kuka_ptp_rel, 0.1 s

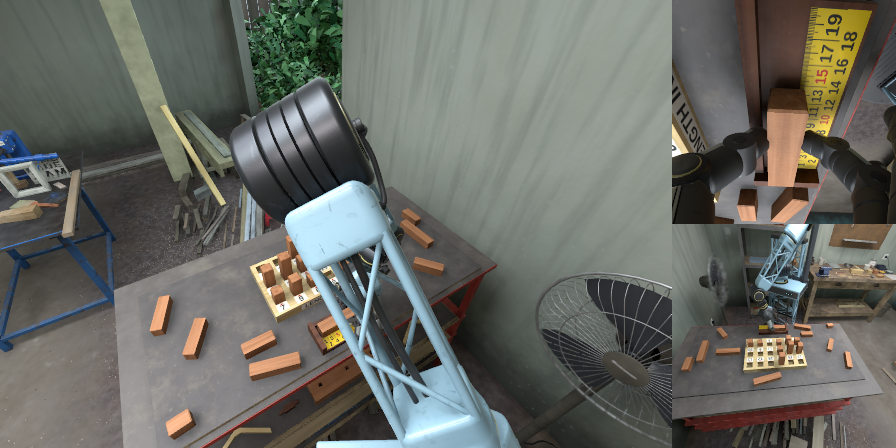R joints -48 39 -48 126 59 56 107, 515 161 63, -18 30 -94, -86 -51 0, 25, tips 0 -24 175, 30 99 175, 0 24 177, -30 95 177. Torso joints 493. Base. Camera 25 202 823, 76 -1 -65, -2 -100 0

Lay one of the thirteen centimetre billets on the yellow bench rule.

PTP_REL {A1 -0.39, A2 0.08, A3 0.20, A4 -0.25, A5 0.16, A6 -0.06, A7 0.55}
GRIP(10.0)
SET_thumb({thumb_x 0.0, thumb_y -5.2, thumb_z 2.7})
SET_middle({middle_x 0.0, middle_y 8.0, middle_z 5.0})
